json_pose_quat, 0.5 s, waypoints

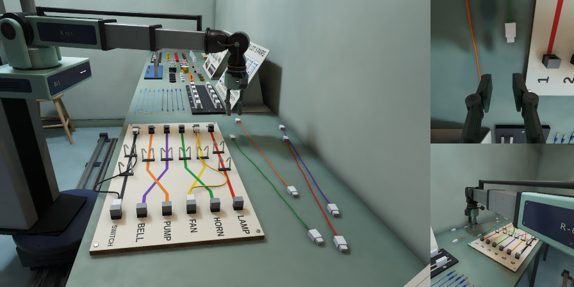R 802 -111 85, 0 -1 -100, -97 -24 0, 28. Camera 760 -1053 415, -2 90 -44, 100 4 4
{"arm": {"position": [0.802, -0.111, 0.085], "rotation": [0.002, 0.787, -0.616, 0.003], "gripper": 0.028}}

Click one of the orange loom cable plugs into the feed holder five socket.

{"arm": {"position": [0.825, -0.013, 0.057], "rotation": [-0.003, 0.776, -0.631, 0.001]}}
